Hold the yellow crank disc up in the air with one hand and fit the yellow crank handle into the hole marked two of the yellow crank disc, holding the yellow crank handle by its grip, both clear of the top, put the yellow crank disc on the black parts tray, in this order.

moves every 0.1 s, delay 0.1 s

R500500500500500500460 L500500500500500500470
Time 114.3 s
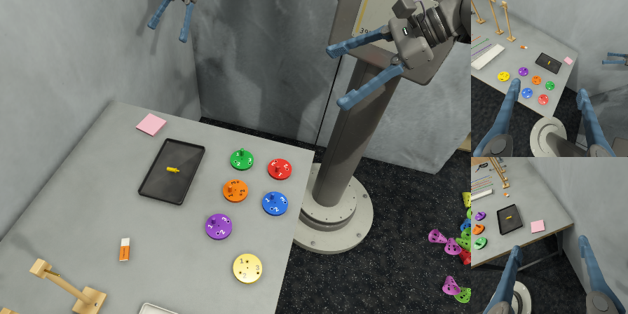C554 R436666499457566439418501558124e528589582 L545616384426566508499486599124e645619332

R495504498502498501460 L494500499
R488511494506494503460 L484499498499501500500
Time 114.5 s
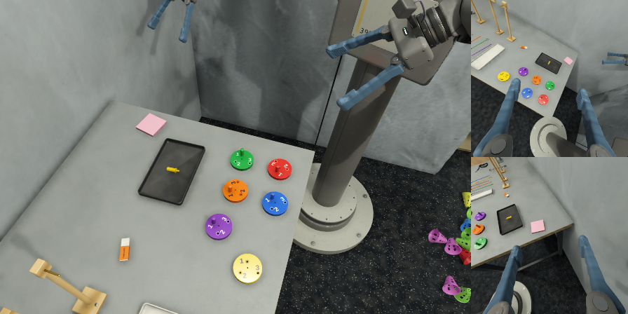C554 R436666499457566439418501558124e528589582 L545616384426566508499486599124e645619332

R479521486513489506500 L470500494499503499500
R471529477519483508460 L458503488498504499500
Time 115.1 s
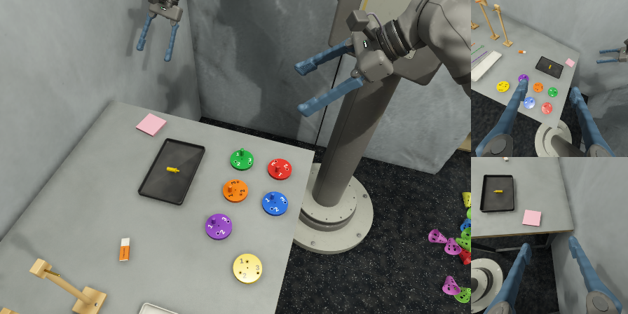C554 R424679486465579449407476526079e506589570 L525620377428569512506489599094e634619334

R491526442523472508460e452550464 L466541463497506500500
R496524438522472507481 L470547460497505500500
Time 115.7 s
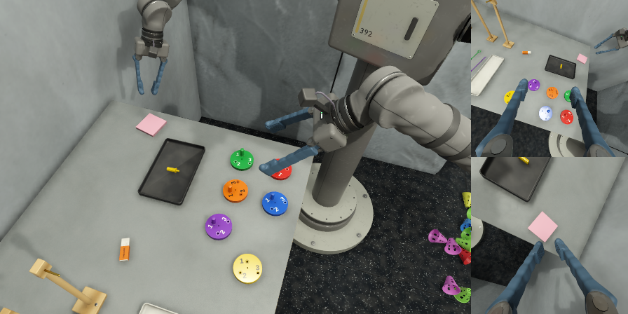C554 R422693454478592468412467466025e481622548 L510644356430570516517494598094e631631336

R515514433516473501500 L489563456497505500500
R517513434516473501500 L491563457497504500500e497528508
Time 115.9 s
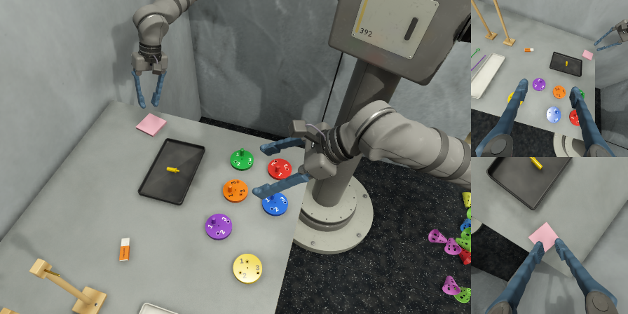C554 R424696443482595474419471449025e477635536 L507655349431570518520495598094e631635337

R518513436515474500500 L493564458497504500500
R519513439514474499500 L495565459498504500500
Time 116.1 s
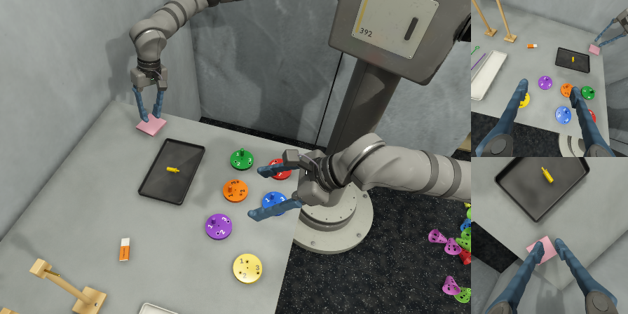C554 R427698431486597481429476434025e474641522 L505666341432571519523496597094e630640338

R519514441513474498500 L496566461498504500500
R520515443512474497500 L496566461498504500500
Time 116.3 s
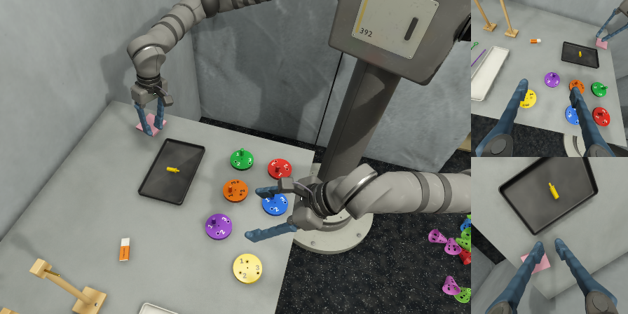C554 R430701421490599487440483422025e471642508 L504677334433571520526497597094e629644340

R519515447510476497500 L497563465498504500500
R518514454509479497500e506490438 L498557469498503500500
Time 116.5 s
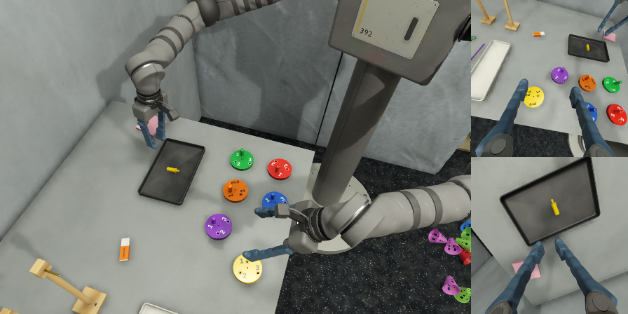C554 R434704411493600493453491412025e471642495 L503688328434572521528498596094e626647342

R514511465507484498500e507489451 L499545476498502500500
R510507475505488498500 L499532483498502500500
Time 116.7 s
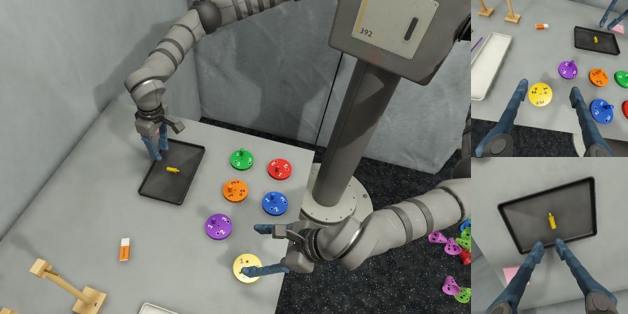C554 R437706403496600498465496407025e472641483 L503698323434572523531498595094e622650344

R506505486502493499500 L499519490
R503502493
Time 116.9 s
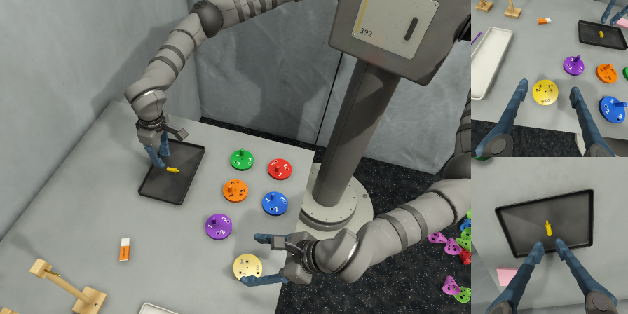C554 R438707399497600501471500404025e473639476 L503703320434572523532499595094e619651346

R501501498500499500500 L500503498
hold
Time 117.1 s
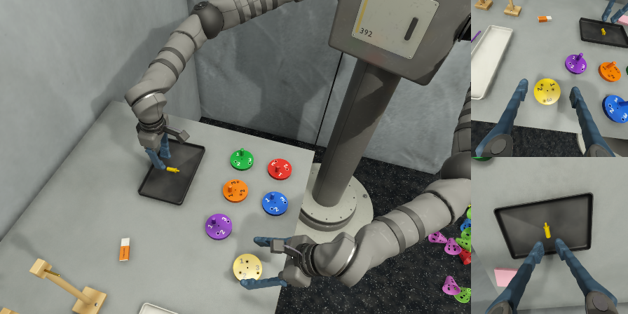C554 R439708398497600501473500404025e474638474 L503705319434572523532500595094e617651347

hold
hold
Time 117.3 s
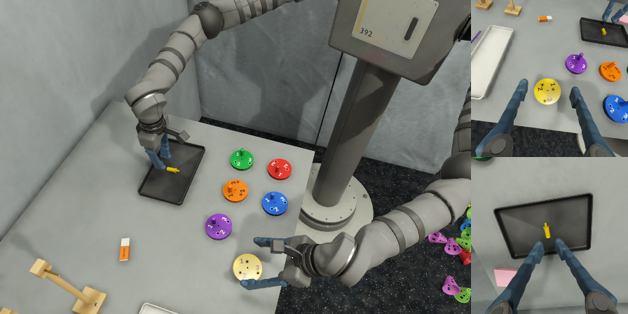C554 R439708398497600501473500404025e474638474 L503705319434572522532500595094e617651347

hold
R501505500 L497505501
R503509500 L494510502
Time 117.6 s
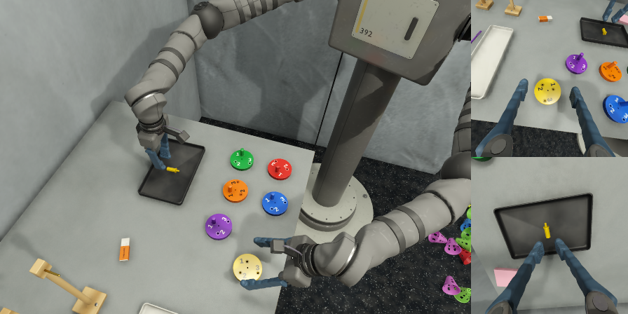C554 R439708398497600501473500404025e474638474 L503705319434572522532500595094e617651347

R504515500500499500500 L492516503
R504517500 L492519502
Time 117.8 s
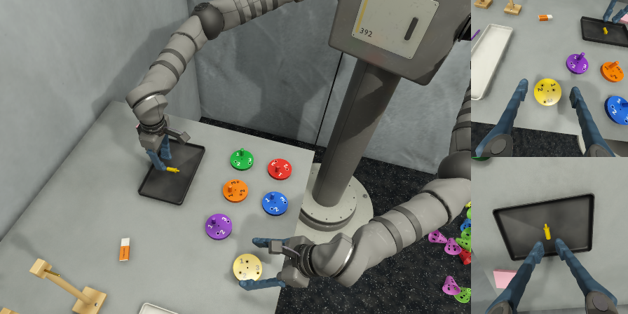C554 R439710398497600501473500404025e474639474 L502707319434572522532500595094e616651347

R503518500 L493520502
R502516500 L495518501
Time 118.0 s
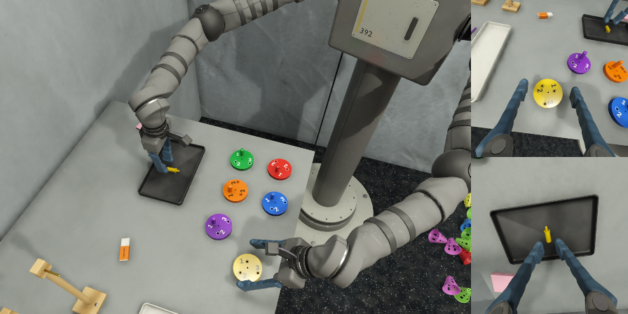C554 R440713398497600501473500404025e474640474 L500710320434572522532500595094e614652349

R502514500 L497515501
R501511500 L499512500
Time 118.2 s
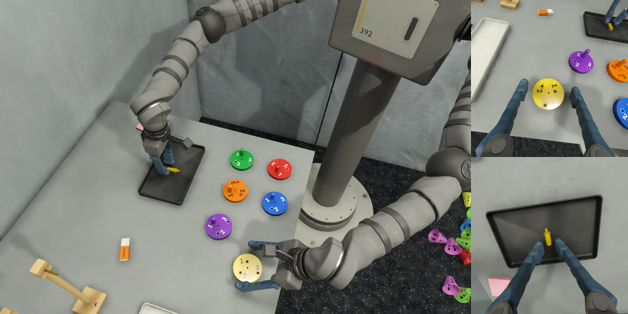C554 R440716398498600501473500404025e475642473 L499713320434572522532500595094e611653351

R500507500 L499509500
R500505500 L499506500
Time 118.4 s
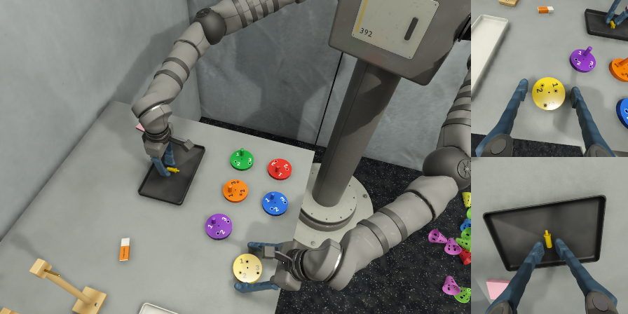C554 R440718398498600501473500404025e475643473 L499716320434572522532500595094e610653351

hold
hold
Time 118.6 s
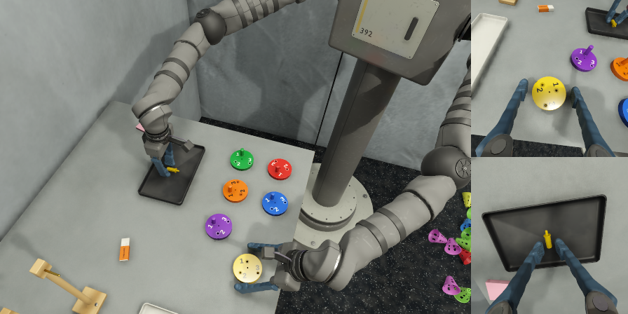C554 R440718398497600501473500404025e475643473 L499716320434572522532500595094e609654352

hold
R500503500500500500490 L500501500500500500490
R500503500500500500490 L500501500500500500490
R500503500500500500490 L500501500500500500490
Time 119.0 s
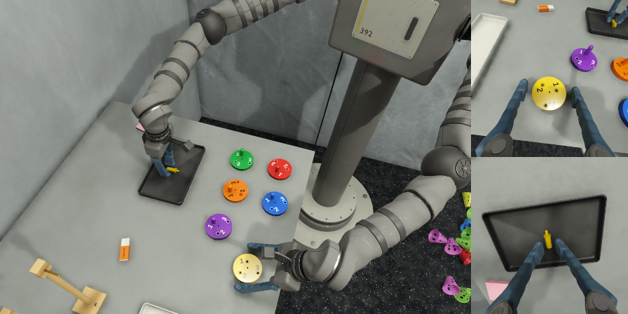C554 R440718398498600500473500404025e475643473 L499716320434572522532500595094e609654352

L500501500500500500490
L500502500500500500477
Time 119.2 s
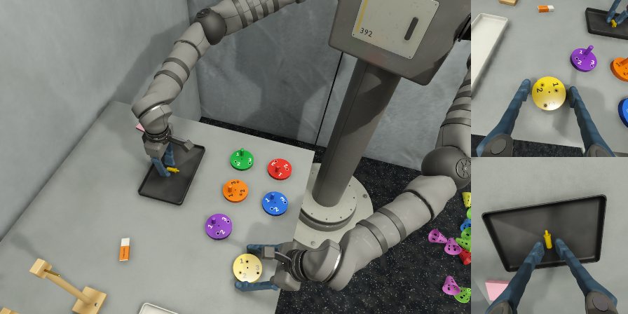C554 R440718398498600500473500404020e475643473 L499716320434572522532500595084e610654352

R500503500500500500485
hold
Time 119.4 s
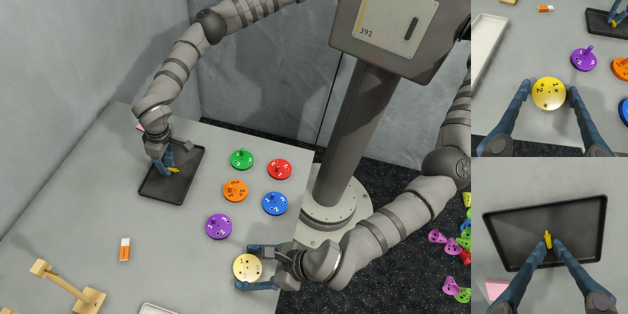C554 R440718398498600501474500404011e475643473 L499716320434572522532500595080e610654352

R500502500
hold
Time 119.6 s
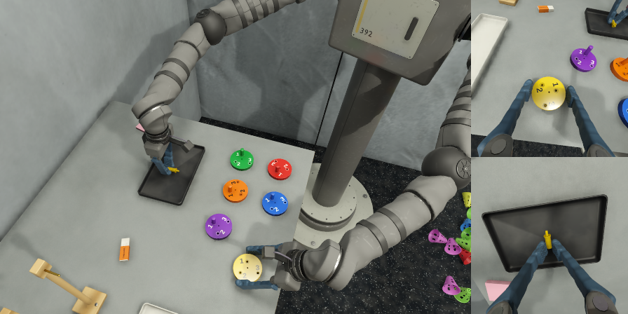C554 R440718398498600500474500404010e475643473 L499716320434572522532500595073e610654352

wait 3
L500500500500498499500
L500497500500495499500
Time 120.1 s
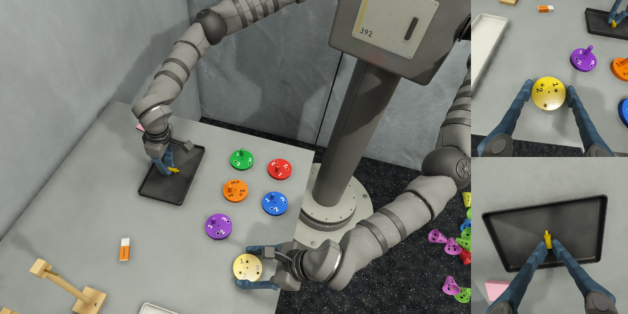C554 R440718397498600500474500404010e475643473 L499716320434572522532500595073e610654352

L499495499500488498500
L499493499499481498500
